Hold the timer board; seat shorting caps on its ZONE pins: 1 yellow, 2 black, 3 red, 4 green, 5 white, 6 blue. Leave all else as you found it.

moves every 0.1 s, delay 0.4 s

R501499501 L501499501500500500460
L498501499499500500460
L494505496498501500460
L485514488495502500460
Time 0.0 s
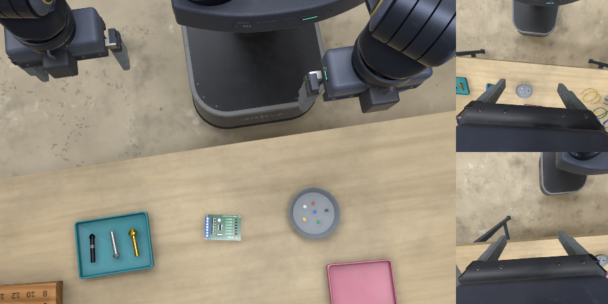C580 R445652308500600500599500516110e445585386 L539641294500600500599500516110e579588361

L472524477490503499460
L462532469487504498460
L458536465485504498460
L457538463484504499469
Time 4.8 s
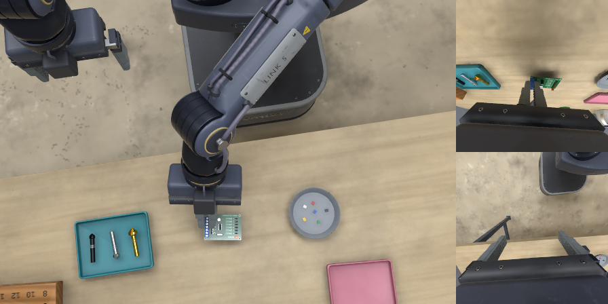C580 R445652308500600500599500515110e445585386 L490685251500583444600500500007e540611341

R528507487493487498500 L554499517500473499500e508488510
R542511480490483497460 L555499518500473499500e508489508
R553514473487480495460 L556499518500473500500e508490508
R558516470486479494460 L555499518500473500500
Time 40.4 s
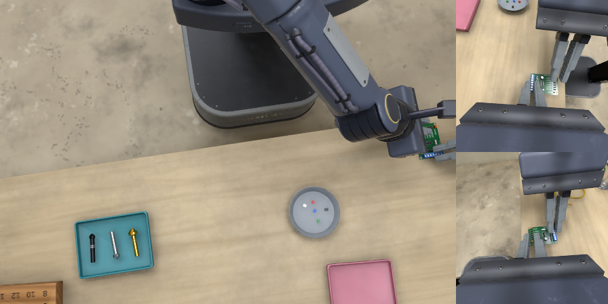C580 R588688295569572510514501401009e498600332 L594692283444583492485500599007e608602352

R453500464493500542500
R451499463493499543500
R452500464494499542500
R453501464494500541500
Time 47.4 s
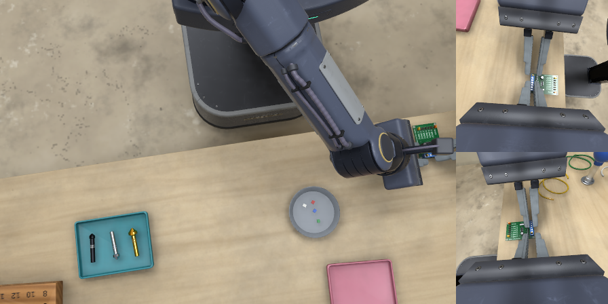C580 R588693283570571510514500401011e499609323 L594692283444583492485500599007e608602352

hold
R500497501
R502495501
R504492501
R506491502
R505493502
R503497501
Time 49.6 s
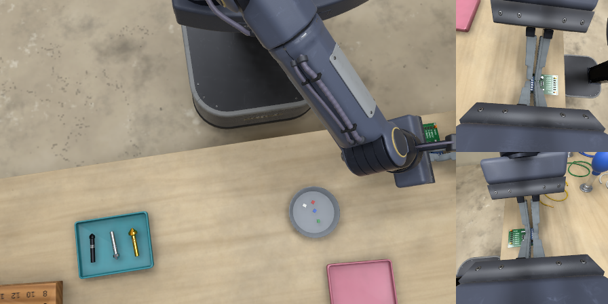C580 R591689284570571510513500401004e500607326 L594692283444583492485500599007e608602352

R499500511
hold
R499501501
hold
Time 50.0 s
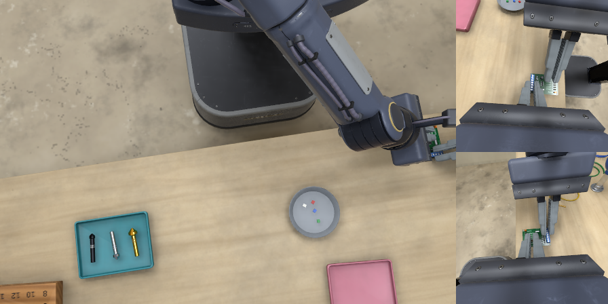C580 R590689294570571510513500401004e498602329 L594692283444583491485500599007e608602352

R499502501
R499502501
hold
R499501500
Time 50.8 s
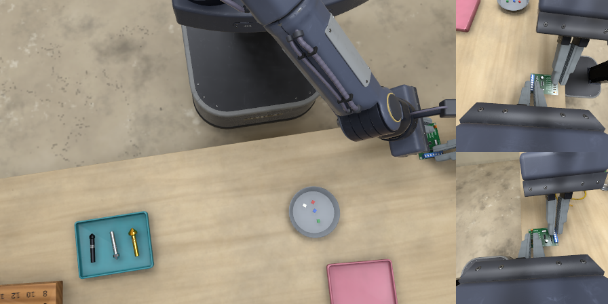C580 R590690296570571510514500401004e498603329 L594692283444583492485500599007e608602352

hold
R499501501500500500504
hold
R498502501
R498503501
hold
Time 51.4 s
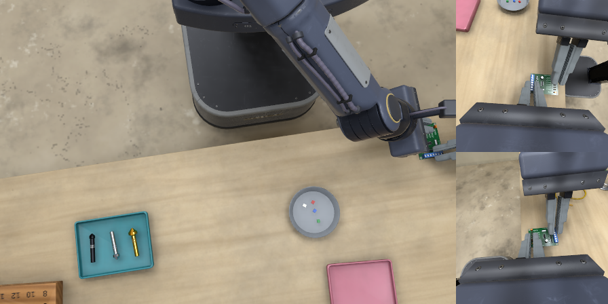C580 R590690296570571510513500401004e498603328 L594692283444583491485500599007e608602352

R499502501
R499502501
hold
hold
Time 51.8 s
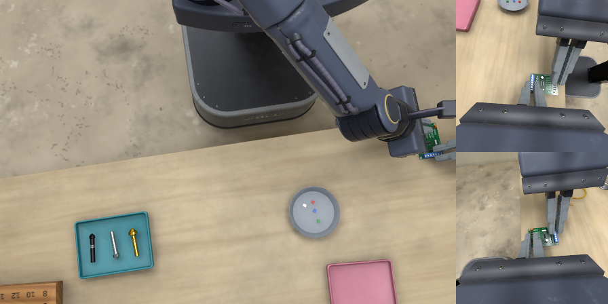C580 R590691296571570510513500401004e498603328 L594692283444583491485500599007e608602352

R499499501500500500500
hold
hold
hold
R499499501500500500510
R499499501500500500505
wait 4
R499498500
R499494500
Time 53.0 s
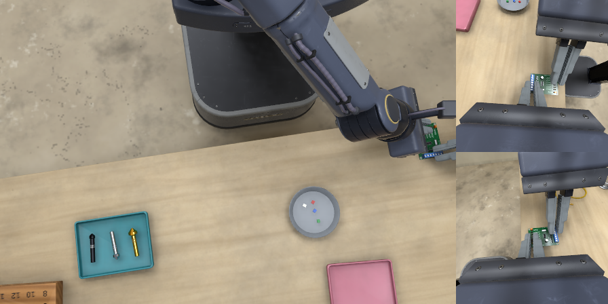C580 R590691296570570510513500401009e498603328 L594692283444583492485500599007e608602352

R498489500500497501500
R497484499499491502500
R494485497498482505500
R488491494497470509500
R483498491494462512500
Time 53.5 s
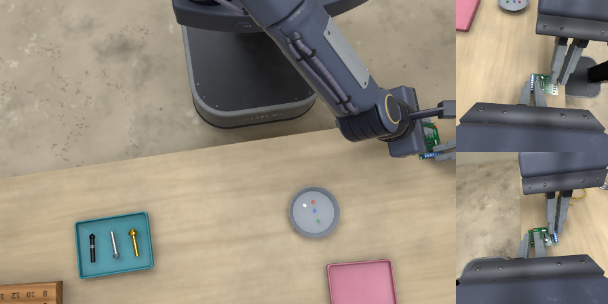C580 R590689296570571510514500401009e498602329 L594692283444583492485500599007e608602352

R480500489491459513500
R478500488489457512500
R478500488487457510500
R479500488485457508500
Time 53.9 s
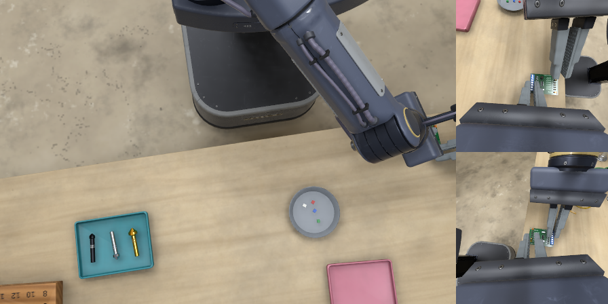C580 R586684293556578529547499412009e504608326 L594692283444583492485500599007e608602352

R479500489484456506500
R479500489483456503500
R479500488483456500500
R479499488483457497500
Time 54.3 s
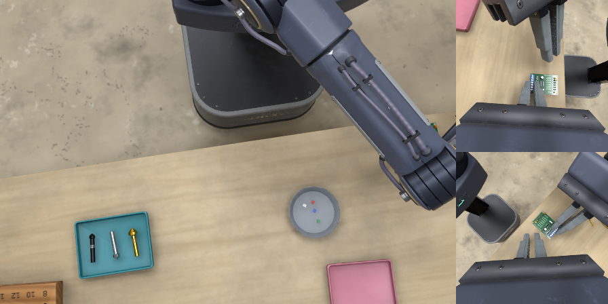C580 R577685288518591538591499458009e514619322 L594692283444583492485500599007e608602352

R479499488484457495500
R479498488485456492500
R479499488487457490500
R479499489489458488500
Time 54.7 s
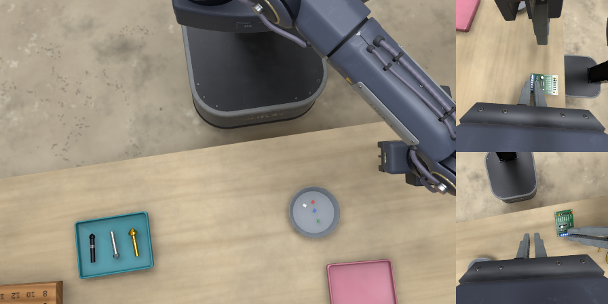C580 R568685282497598517597499523009e514613327 L594692283444583492485500599007e608602352

R479499488491457486500
R479499488493457485500
R479499488496457484500
R479499488499457483500
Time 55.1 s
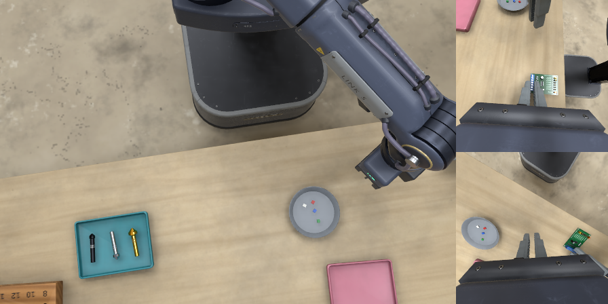C580 R560685277506600496563499578009e497602329 L594692283444583492485500599007e608602352

R479499488501457483500
R479500488504456484500
R480500488507457485500
R482501490508460487500
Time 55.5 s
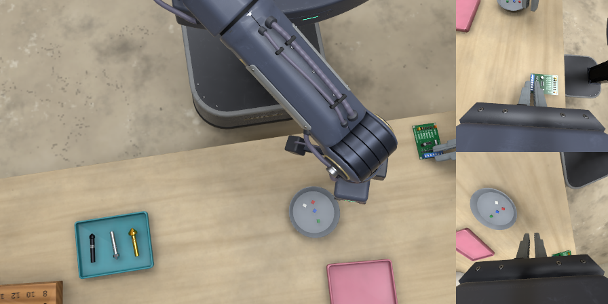C580 R551685271532595500502499600009e476605321 L594692283444583492485500599007e608602352

R485505493507465490500
R489507495506471494500
R493508498505479497500
R497508501503489499500
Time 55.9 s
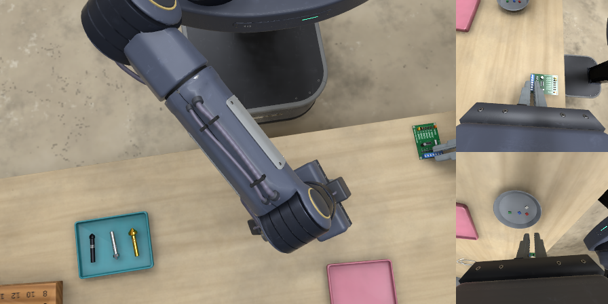C580 R542684265543584533441499580009e471625306 L594692283444583492485500599007e608602352

R499505502501495500500
hold
hold
hold
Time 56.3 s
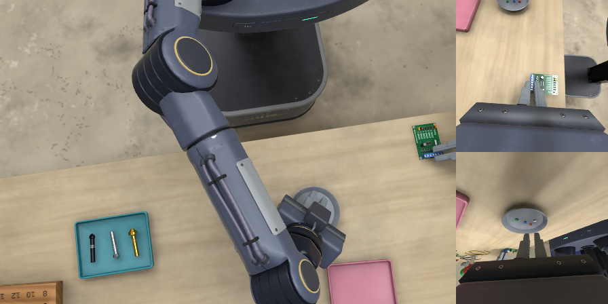C580 R538688262534577554415500553009e483641301 L594692283444583492485500599007e608601352

hold
hold
R501500501
hold
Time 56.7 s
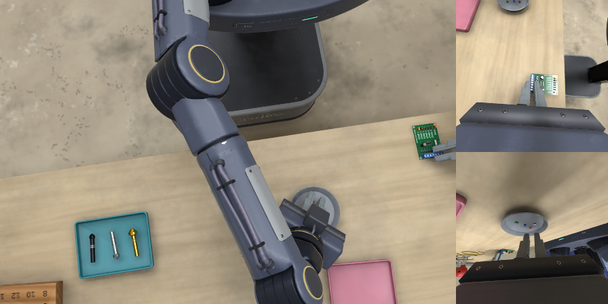C580 R538688263533576556414500551009e484642301 L594692283444583491485500599007e608601352

hold
hold
hold
R499501502
R499503501500501500500
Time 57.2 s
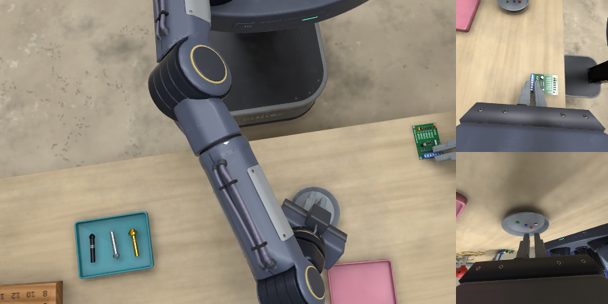C580 R538689263533576556414500551009e485642301 L594692283444583491485500599007e608601352

R499505501
R500506501500501500500
R500505501
R499503501500501500500
R499502501
hold
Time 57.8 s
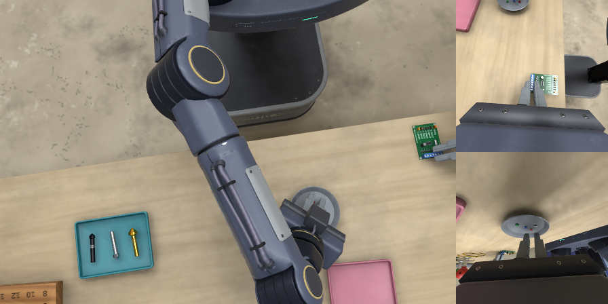C580 R538690263533576555414499552009e483642300 L594692283444583491485500599007e608601352

hold
R499499501499500500491
hold
R499499501500500500500
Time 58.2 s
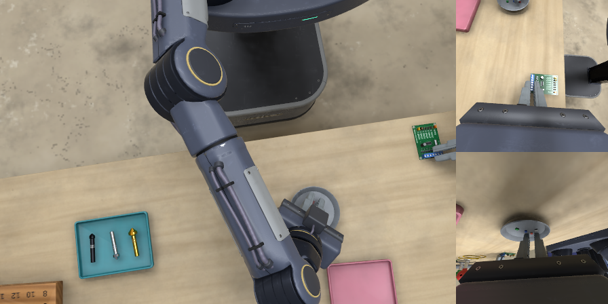C580 R538692262534576555415499553009e483643300 L594692283444583491485500599007e608601352

R500500502
R500500502
hold
hold
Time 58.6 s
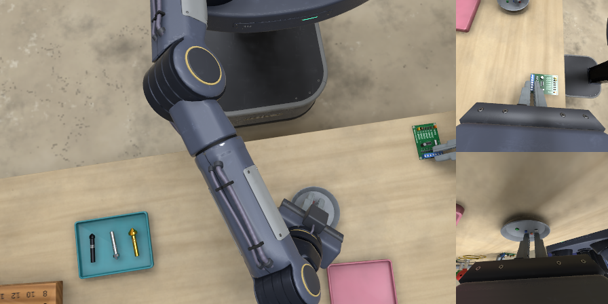C580 R538692262534577555415500553009e483642300 L594692283444583491485500599007e608601352

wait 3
R499500501
hold
hold
R499494501
R499488501500501500500
R502482502498507501500
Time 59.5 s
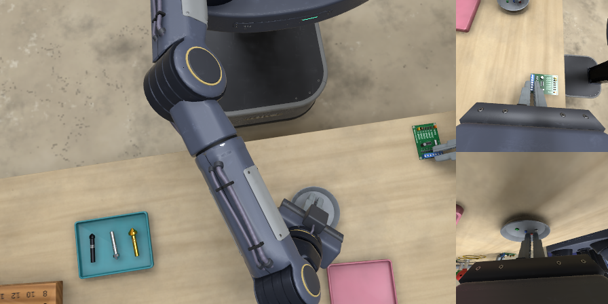C580 R538692262534577555415499553004e483642300 L594692283444583491485500599007e608601352

R504481503497514502500
R508487505495523505500
R511495506493531507500
R514498507492536510500
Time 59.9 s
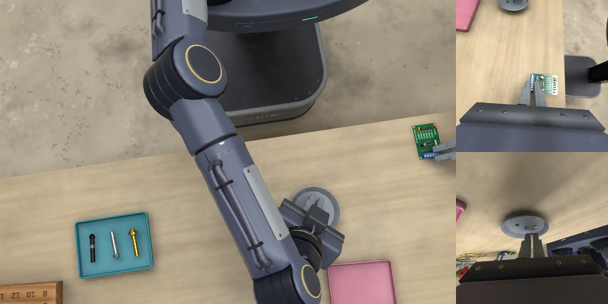C580 R539687263536578551419499559004e481639301 L594692283444583492485500599007e608601352

R517499507492541513500
R519499508494543515500
R519499509497543516500
R520499509500544517500
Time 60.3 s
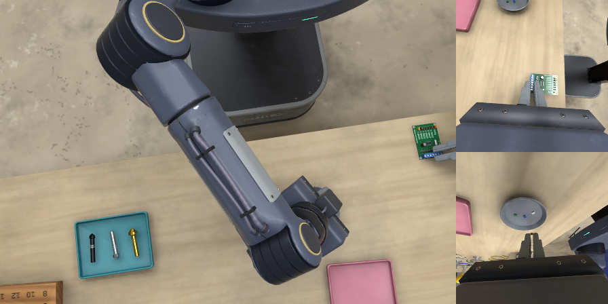C580 R543685265544586527450499587004e470620310 L594692283444583491485500599007e608602352

R519499508503544517500
R519499508506545517500
R519499508508545516500
R520499509510545514500
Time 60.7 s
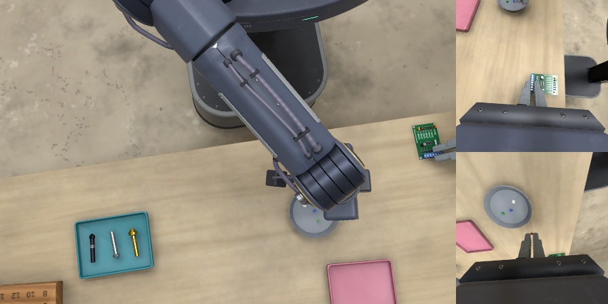C580 R552685268529596497513499599004e482604322 L594692283444583491485500599007e608602352

R519500509512544511500
R519500509515544509500
R519500509516544506500
R518500509517544503500
